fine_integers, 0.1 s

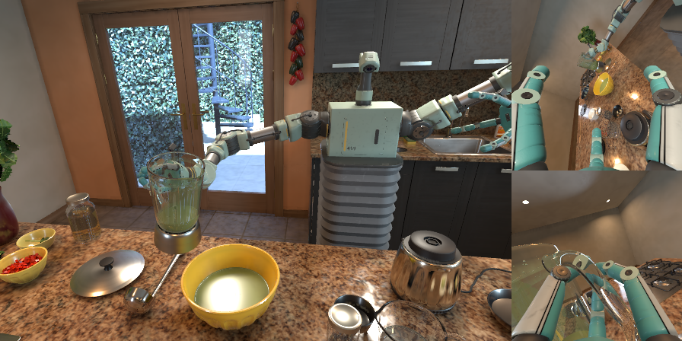R 640 -669 374, 86 -38 35, 0 -68 -73, 7, tips 0 -19 153, 3 1 143, -9 8 146. L 438 211 475, 7 -98 -19, -91 2 -42, 142, tips 0 82 147, 71 -41 147, -71 -41 147. Camera 1306 -231 666, -91 -17 -37, -17 98 -3
63994,-66894,37362,-12599,9749,-22332,702,0,-1922,15283,272,122,14284,-943,794,14626,43799,21120,47544,11478,-16717,14397,14210,0,8202,14656,7110,-4105,14652,-7112,-4103,14652

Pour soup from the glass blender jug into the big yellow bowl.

66056,-63119,38515,-11814,10425,-21345,1300,0,-2417,15386,197,147,14258,-1724,376,14769,43642,21206,47590,11460,-16714,14427,14210,0,8202,14656,7110,-4105,14652,-7112,-4103,14652
